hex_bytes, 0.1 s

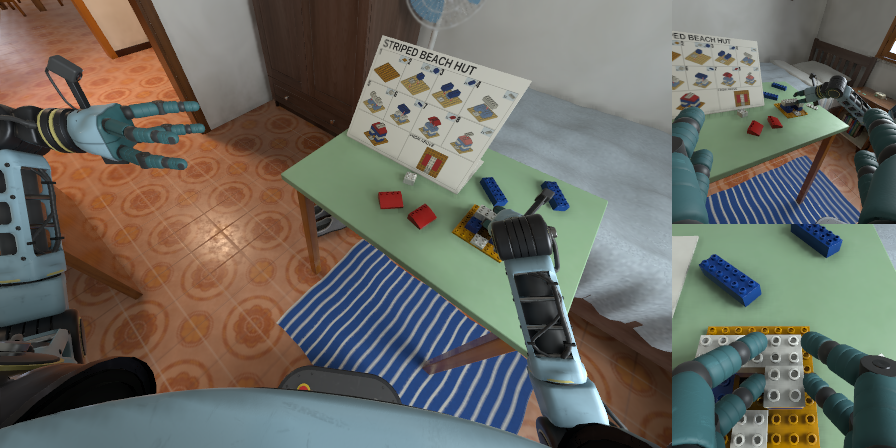R 408 476 333, 53 64 55, 72 -1 -69, 24, tips 19 -20 131, 19 20 131, -19 21 131, -19 -21 131. L -233 230 337, 98 13 17, 20 -21 -96, 112, tips 19 66 131, 19 -66 131, -19 -66 131, -19 66 131. Base. Camera 1260, 0 81 58, 100 0 0

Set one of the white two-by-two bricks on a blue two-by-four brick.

7F7800807800800800C928008008008008008008007F480080080E800800800800800800800000800800800800800800800800800800800800800800800
